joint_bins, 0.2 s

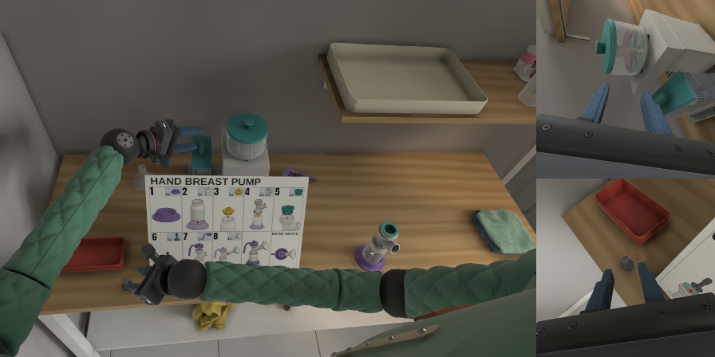R joints 21 8 -69 98 2 -55 -151, 573 291 81, 50 52 -69, 72 -69 0, 36. L joints 36 36 -47 90 106 -44 23, 834 70 275, 24 -91 -33, -2 33 -94, 46. Torso joints 909. Base. Camera 117 241 1014, 55 -33 -77, -37 -92 12

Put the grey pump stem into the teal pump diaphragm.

129 126 128 126 128 128 128 83 126 127 134 112 150 127 171 107 128 128 128 128
